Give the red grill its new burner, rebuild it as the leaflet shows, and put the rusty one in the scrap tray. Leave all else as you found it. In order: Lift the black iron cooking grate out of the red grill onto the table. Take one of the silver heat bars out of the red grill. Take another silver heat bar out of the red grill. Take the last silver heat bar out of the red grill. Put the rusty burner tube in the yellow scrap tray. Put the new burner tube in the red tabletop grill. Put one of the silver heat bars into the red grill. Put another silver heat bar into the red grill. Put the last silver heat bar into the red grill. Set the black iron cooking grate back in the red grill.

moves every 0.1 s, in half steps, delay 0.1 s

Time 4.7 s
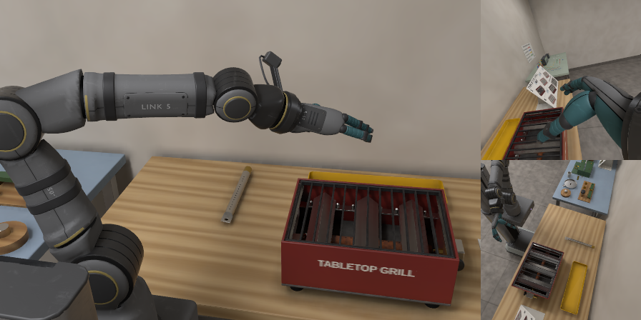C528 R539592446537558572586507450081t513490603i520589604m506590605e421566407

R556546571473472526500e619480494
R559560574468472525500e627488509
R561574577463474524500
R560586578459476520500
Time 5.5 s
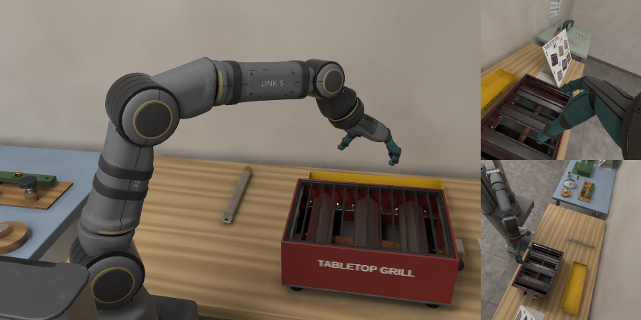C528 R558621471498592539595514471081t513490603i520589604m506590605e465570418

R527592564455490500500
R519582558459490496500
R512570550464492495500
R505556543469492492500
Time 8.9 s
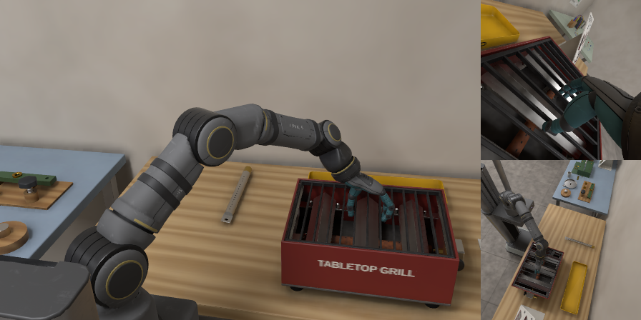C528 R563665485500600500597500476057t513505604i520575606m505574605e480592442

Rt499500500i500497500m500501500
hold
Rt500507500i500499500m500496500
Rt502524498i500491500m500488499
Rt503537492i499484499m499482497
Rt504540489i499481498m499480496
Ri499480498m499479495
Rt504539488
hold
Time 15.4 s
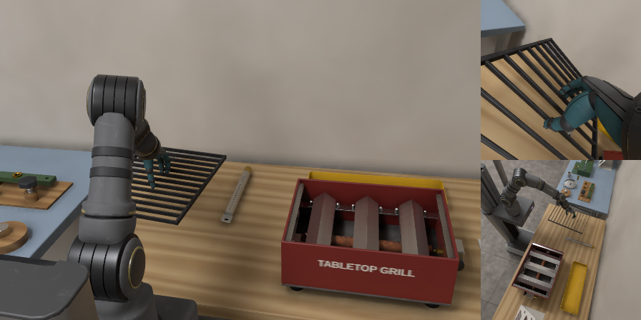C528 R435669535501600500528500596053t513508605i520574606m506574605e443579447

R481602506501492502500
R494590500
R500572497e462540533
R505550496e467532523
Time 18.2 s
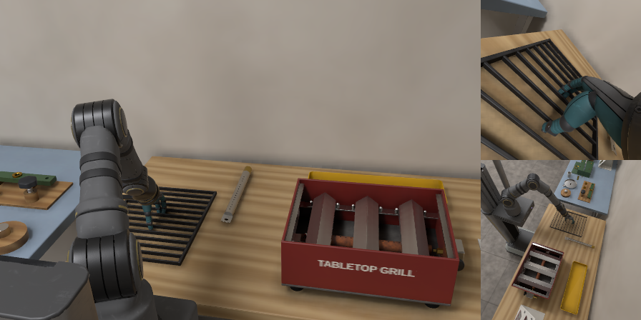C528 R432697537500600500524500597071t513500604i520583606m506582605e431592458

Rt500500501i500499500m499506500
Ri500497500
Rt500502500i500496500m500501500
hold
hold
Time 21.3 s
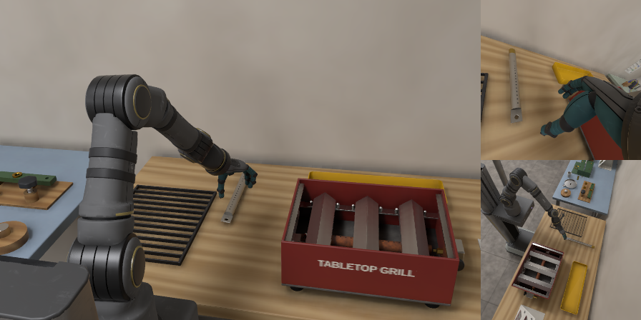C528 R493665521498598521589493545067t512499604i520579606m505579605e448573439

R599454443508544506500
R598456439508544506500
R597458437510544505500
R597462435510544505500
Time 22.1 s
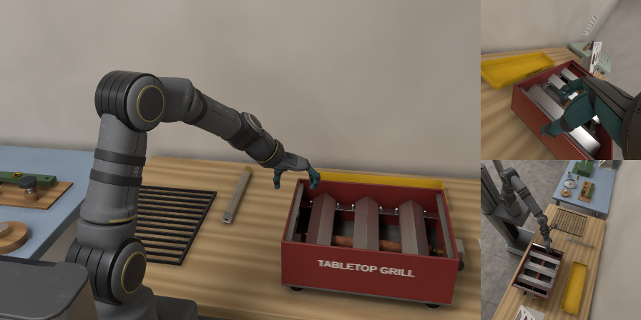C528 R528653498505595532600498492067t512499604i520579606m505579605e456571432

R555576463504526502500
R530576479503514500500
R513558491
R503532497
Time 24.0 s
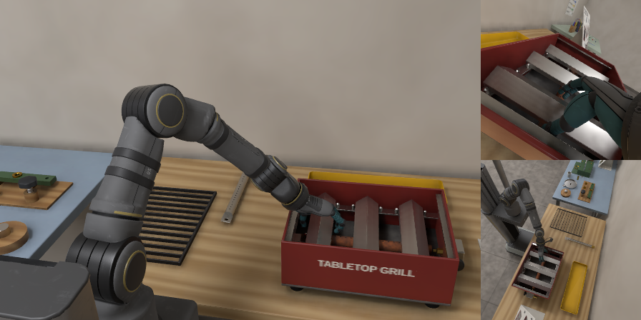C528 R538676491508594533597500476061t513503604i520577606m505575605e459582447

Rt500505500i500497500m500495500
Rt500505500i500496500m500495500
Rt500500501m501500500
Rt500499500i500496500m500501500
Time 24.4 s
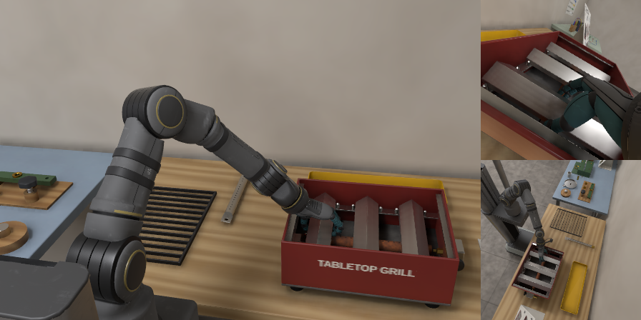C528 R538678491508594533597500476055t513505605i520572606m505572605e459582447

hold
Rt500502500i500501500m500498500
Rt500510500i500497500m500494500
Rt501518499i500493500m500491499
Rt501519498i499491499m500491498
Rt501519498i499490499m500489498
R503496500t501519498
R503480500
R501460502
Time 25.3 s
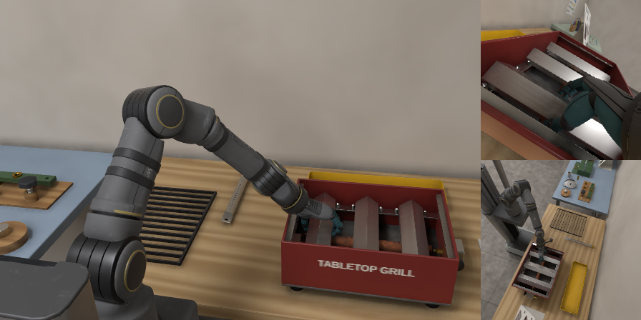C528 R538678491508594533597500476051t513507605i520571605m506571605e459582447

R500428500
R497406500
R482396507
R462406517
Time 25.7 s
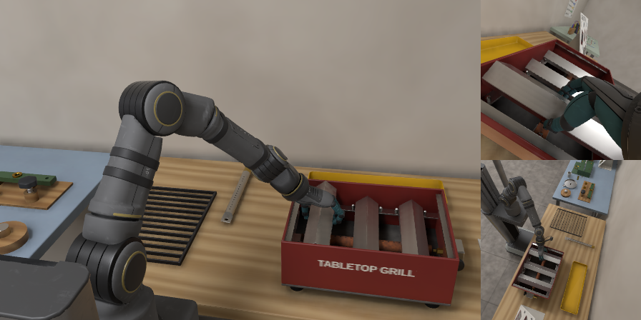C528 R538665491508594533597500476051t513507605i520571605m506571605e458575437

R428438530e470472462
R402472543
R386500549
R383514551
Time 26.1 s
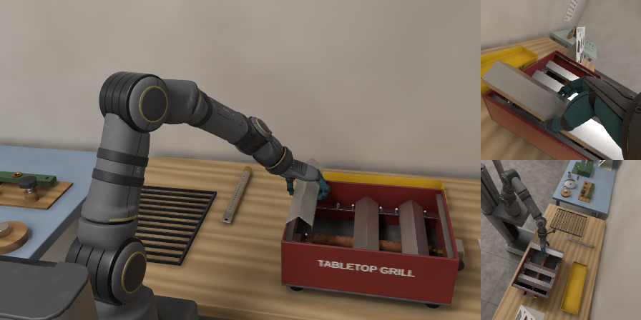C528 R525654497508594533597500476051t513507605i520571605m506571605e452571433

R383522551
R384524550
R384526550
R384526550
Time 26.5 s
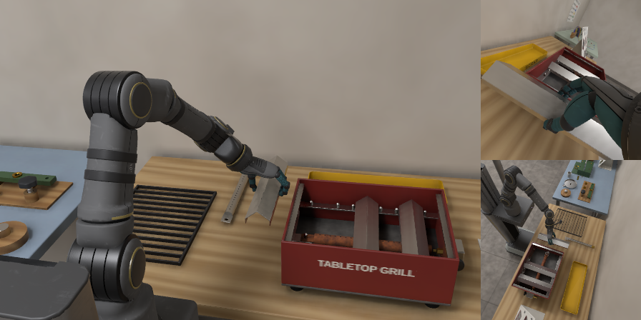C528 R503658506509594533597500476051t513507605i520571605m506571605e446572436

R383526548
R385526547
R383528546
R383526546
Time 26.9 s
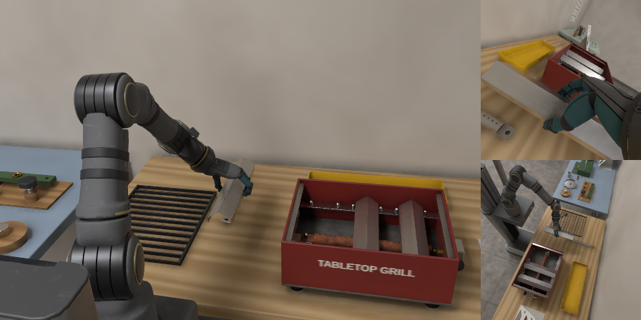C528 R482663516509594533597500476051t513507605i520571605m506571605e439575442

R382526544
R382526541
R382526539
R381528537e462542538
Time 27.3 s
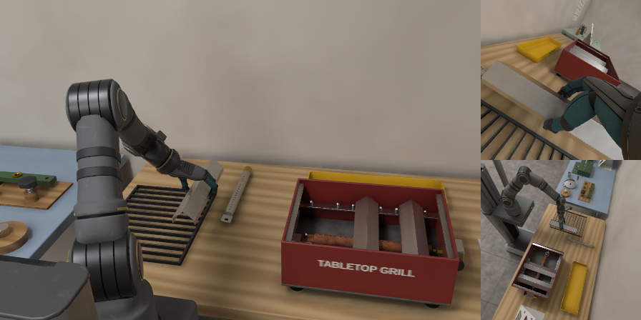C528 R460669524509594533597499476051t513507605i520571605m506571605e432581449

R381526537
R381528537
R383530536
R384532537
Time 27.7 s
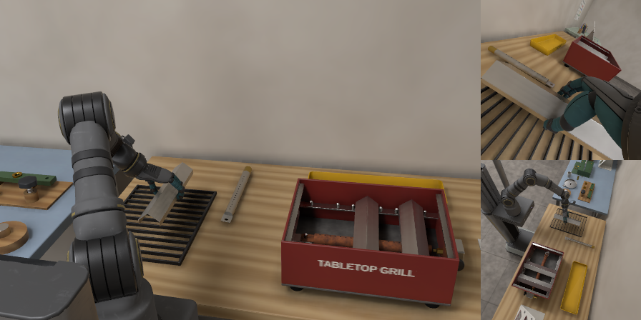C528 R438674531509594533597499476051t513507605i520571605m506571605e424591456

R384536537
R388542536
R401554530
R420560524
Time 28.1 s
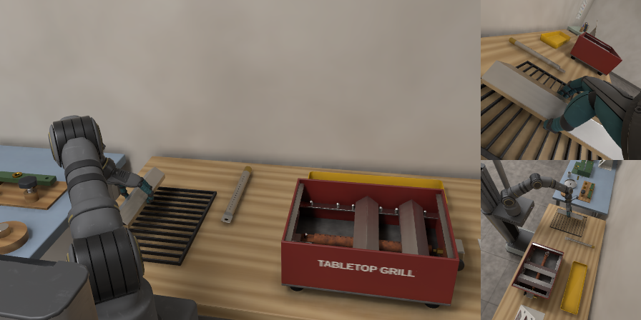C528 R417681538509594533597499476051t513507605i520571605m506571605e415608462

R452558515
R480548507
R497534503
R500524500
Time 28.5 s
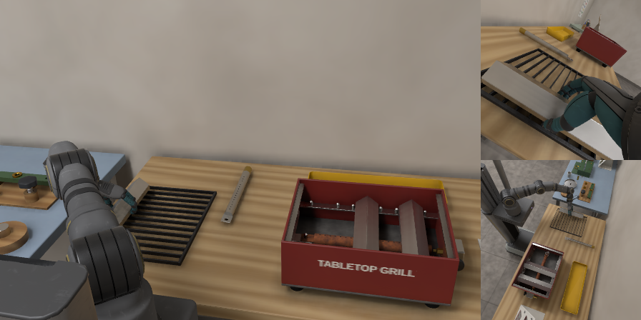C528 R409692541509594533597499476051t513507605i520571605m506571605e411621463

R500512500
hold
R503498500
hold
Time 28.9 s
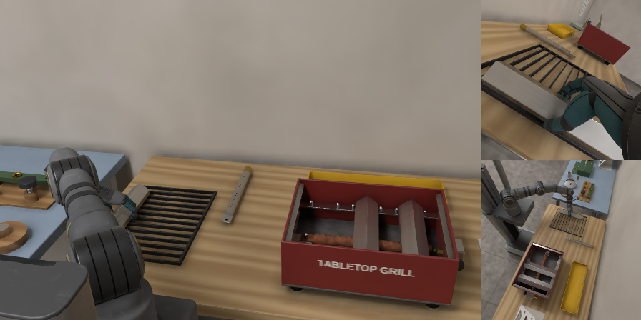C528 R409694541508594533597500476051t513507605i520571605m505571605e411623463

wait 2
R502500499t501515499i500493500m499492499
Rt500505500i500498500m500497500
Rt500499500i500501500m500501500
Rt500499500i500501500m500501500
Rt500498500i500502500m500502500
Rt500498500i500502500m500502500
R503498500t500495500i500505500m500505500
Rt500497500
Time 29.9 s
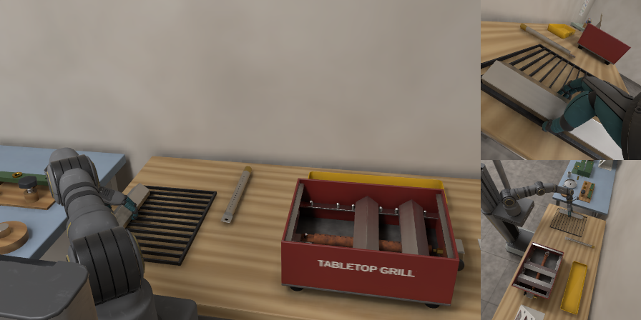C528 R409695541508594533597500476059t513503605i520575605m505575605e411623463

hold
hold
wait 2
R502482499
R502460499
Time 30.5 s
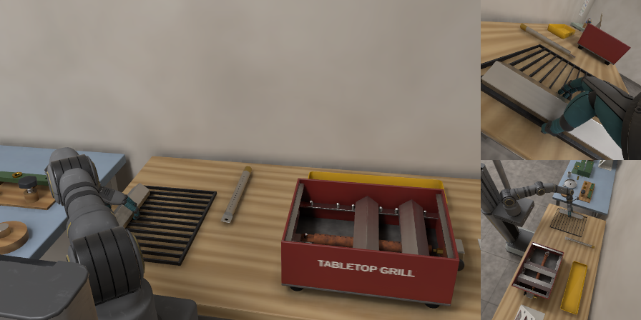C528 R409694541508594533597500476063t513502605i520577605m505577605e411622463

R504428499
R511406498
R535396491502500499500
R559400483t500498500i500502500m500502500e537396478
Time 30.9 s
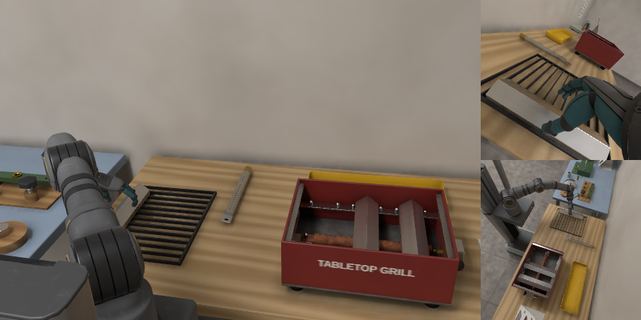C528 R411679540508594534597500476063t513502605i520577605m505577605e413610461

R587418475e550392472
R603436469
R616454466
R620466465502500499500
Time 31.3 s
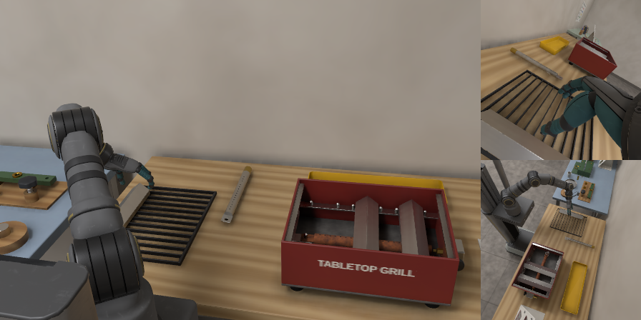C528 R428666535509594534597500477067t513500605i520579605m505579605e422591455

R623476465
R625482463
R625486463500502500500
R625486463502502499500
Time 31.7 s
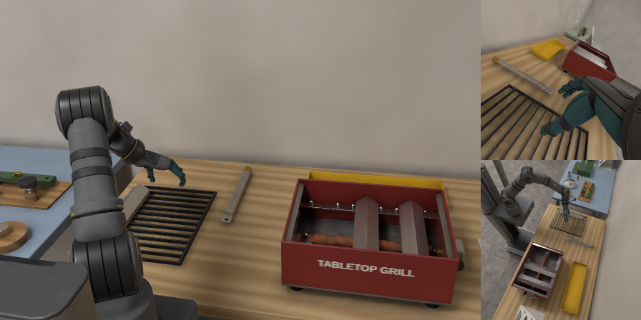C528 R450663528509593535597499477067t513500605i520579605m505579605e430581448

R623486465
R622486463
R623486462500500500500
R623486462503500500500
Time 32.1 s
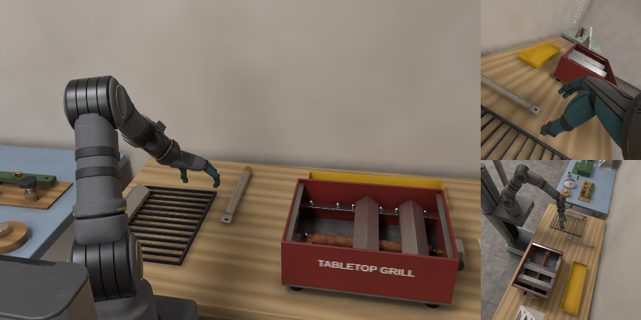C528 R472660521509593536597499476067t513500605i520579605m505579605e437575442

R623486459
R622486458
R621486456502500499500
R621488456
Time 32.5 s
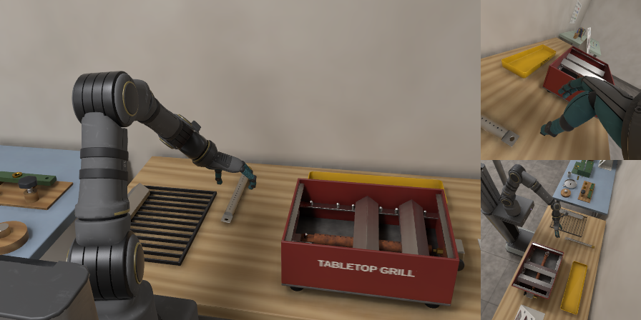C528 R494658513509592537597500476067t513500605i520579605m505579605e443572438

R619486455
R618486453503500500500e540496482
R618486453
R620486452
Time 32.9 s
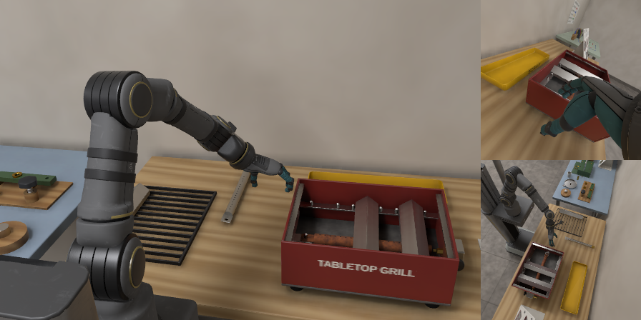C528 R516655505509592539597500477067t513500605i520579605m505579605e450571435

R618488453502500499500
R618488453
R618492453502500499500
R620498452503500500500
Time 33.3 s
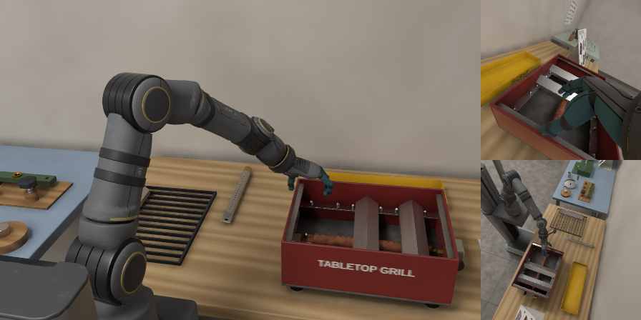C528 R537654496509592539597500477067t513500605i520579605m505579605e458573434

R617510452
R614524454
R596548461503500497500
R576564468
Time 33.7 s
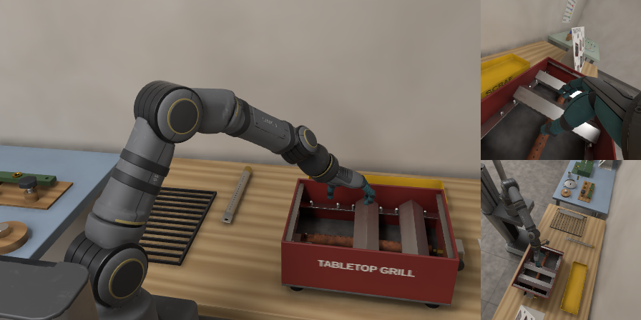C528 R557658487509591540597501477067t513500605i520579605m505579605e470578433

R545564482
R522550492
R506530498
hold
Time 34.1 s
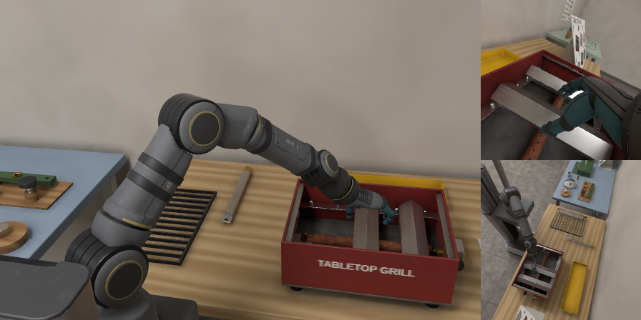C528 R563667485510591541597500477067t513500605i520579605m505579605e475584437

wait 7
R498500501
hold
hold
hold
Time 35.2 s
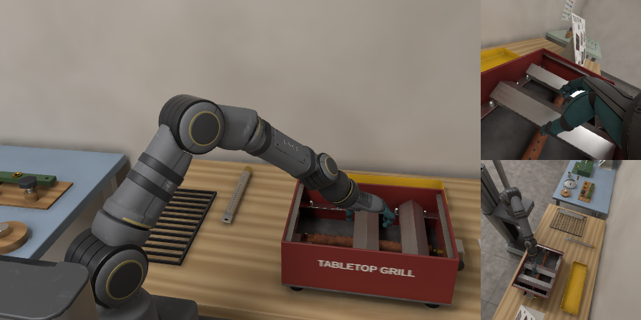C528 R563668485510591541597500477067t513500605i520579605m505579605e475584437

R500512503
R500522503
R500530503
R500528500
R500528500
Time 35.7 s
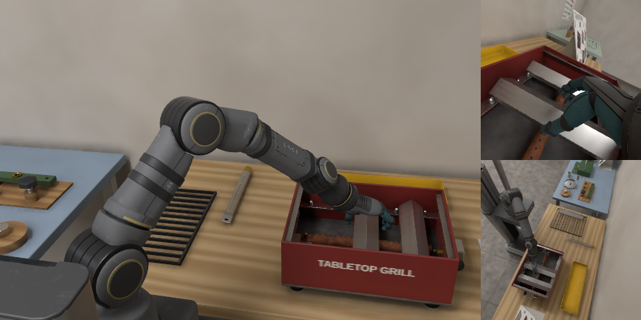C528 R563672485510591541597500477067t513500605i520579605m505579605e476586440

R500526500t500501500i500498500m500497500
R500524500t500504500i500496500m500495500
R500520500i500496500m500495500
R500514500t500503500i500496500m500495500
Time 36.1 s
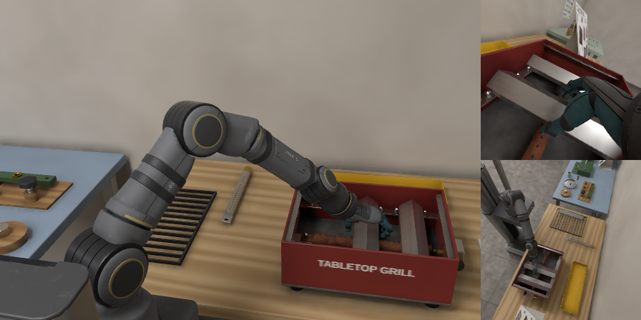C528 R563676485510591541597500477062t513502605i520576605m505576605e476589442

Rt500503500i500496500m500495500
Rt500503500i500496500m500495500
Rt500503500i500496500m500501500
Rt500504500i500495500m500502500
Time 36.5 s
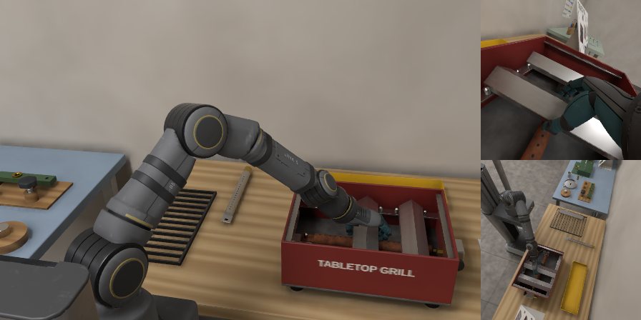C528 R563678485510591541597500477054t513505605i520572605m505572605e476589443

Rt500500499i501500500m500499500
Rt500507500i500497500m500494499
Rt501515499i499493499m500491498
Rt501519498i499490499m500490498
hold
Rt501520497i499489499m500489498
R500496500t501520498
R500480500
R500460500
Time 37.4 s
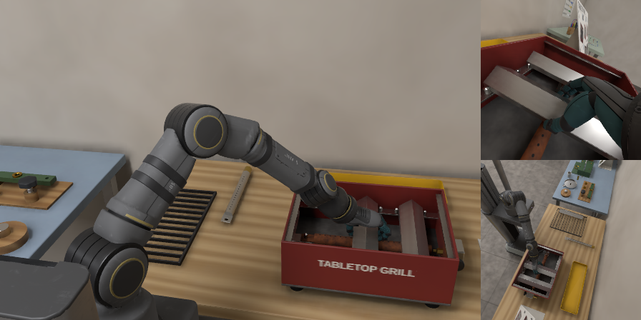C528 R563678485510591541597500477051t513507604i520570605m506570605e476589442

R498428501
R498404501e496454443
R491386505
R477386510
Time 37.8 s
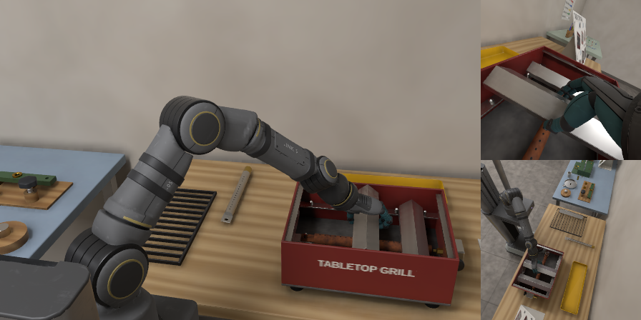C528 R563665485510591541597500477051t512507604i520570605m506570605e474581434

R444406524
R414436538
R393470548
R384494553
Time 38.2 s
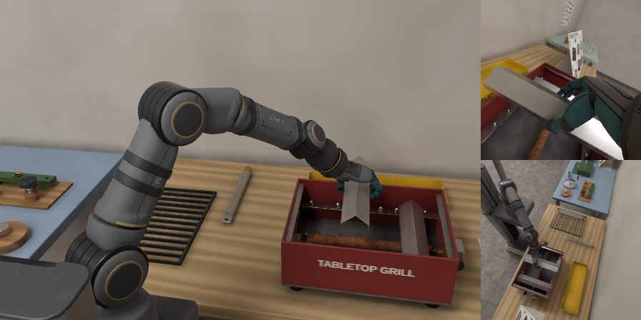C528 R552649490510591541597500477051t513507604i520570605m506570605e464574431

R383512554
R381520553e455488510
R383526551
R384528550
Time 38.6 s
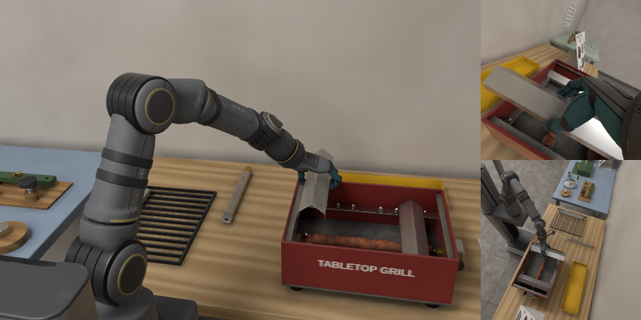C528 R531651500510591541597499477051t512507604i520570605m506570605e455571433

R386530549
R386530549
R385530547
R383528546
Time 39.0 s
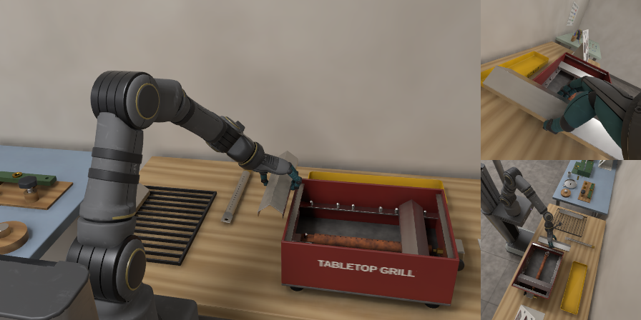C528 R510657509510591541597499477051t512507604i520570605m506570605e448572436

R382528544
R384528543
R382530541
R380530538
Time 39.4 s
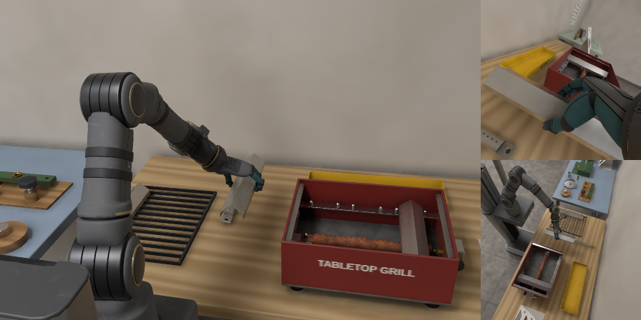C528 R489662517510591541597500477051t512507604i520570605m506570605e442574442

R380528535
R381528534
R381530534
R381530534e465538536
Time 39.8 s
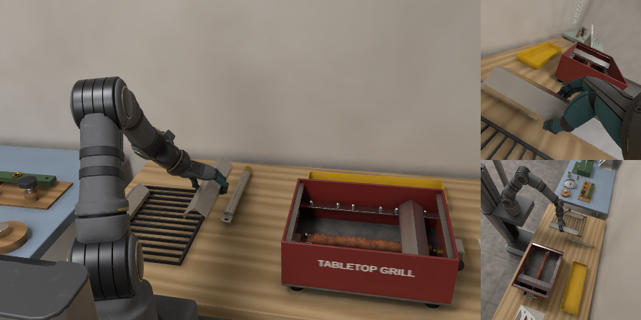C528 R467667524510591541597499477051t513507604i520570605m506570605e435579448

R381534534
R384538534
R388548533
R394556531t503521498m499489499
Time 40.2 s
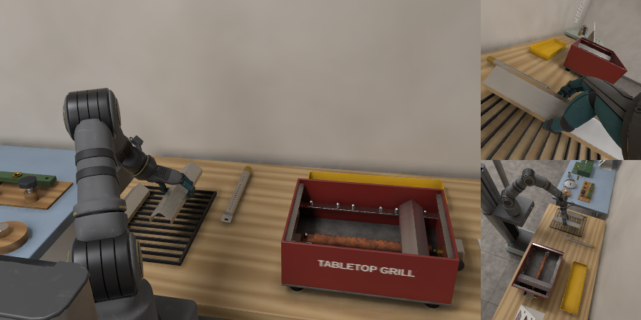C528 R445674531510591541597499477051t512507604i520570605m506570605e427588455

R413568525
R434574518
R463568509
R484552503
